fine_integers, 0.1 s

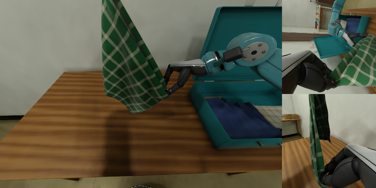R 452 -82 240, -36 51 -78, 81 58 0, 0, tips 15 36 125, 21 50 126, 4 49 125. L 498 76 511, 67 2 -74, -3 100 0, 0, tips 13 -40 125, 21 -51 126, 4 -50 125. Base. Head 0 46. Camera 204 0 478, 70 0 -72, 0 -100 0
45159,-8170,23999,-11493,-22324,-4026,0,1516,3569,12469,2137,5010,12560,381,4851,12470,49839,7648,51072,-311,24105,94,0,1348,-3975,12506,2081,-5100,12580,430,-4963,12548,0,0,0,3,7970

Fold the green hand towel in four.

44721,-6633,22359,-11387,-21691,-4457,0,1575,4701,12117,2038,4288,12320,412,4587,12334,49825,7676,51156,-303,24098,103,25,1567,-5246,12090,2070,-4218,12189,459,-4525,12328,-2,-24,0,3,7957
